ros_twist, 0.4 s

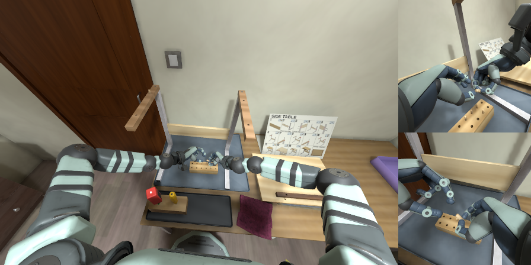R 508 -8 169, -9 69 -71, 99 -3 -16, 0, tips 15 30 91, 16 45 92, 6 38 54, -8 36 48. L 505 26 211, 2 -71 -71, -91 29 -31, 18, tips 13 -24 104, 20 -55 106, 6 -55 105, -8 -34 55. Base. Head 6 48. Camera 134 8 824, 67 6 -74, 10 -100 0

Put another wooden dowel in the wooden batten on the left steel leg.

right_twist: {linear: {x: 0.000, y: 0.000, z: 0.000}, angular: {x: 0.00, y: 0.00, z: 0.00}}
right_gripper: {position: 0.000}
right_thumb: {thumb_x: 0.000, thumb_y: 0.000, thumb_z: 0.000}
right_index: {index_x: 0.000, index_y: 0.000, index_z: 0.000}
right_middle: {middle_x: 0.000, middle_y: 0.000, middle_z: 0.000}
right_ring: {ring_x: 0.000, ring_y: 0.000, ring_z: 0.000}
left_twist: {linear: {x: 0.005, y: -0.019, z: -0.022}, angular: {x: 0.00, y: 0.00, z: 0.00}}
left_gripper: {position: 0.018}
left_thumb: {thumb_x: 0.000, thumb_y: 0.000, thumb_z: 0.000}
left_index: {index_x: 0.000, index_y: 0.000, index_z: 0.000}
left_middle: {middle_x: 0.000, middle_y: 0.000, middle_z: 0.000}
left_ring: {ring_x: 0.000, ring_y: 0.000, ring_z: 0.000}
cmd_vel: {linear: {x: 0.000, y: 0.000}, angular: {z: 0.000}}
head: {pan: 0.00, tilt: 0.00}
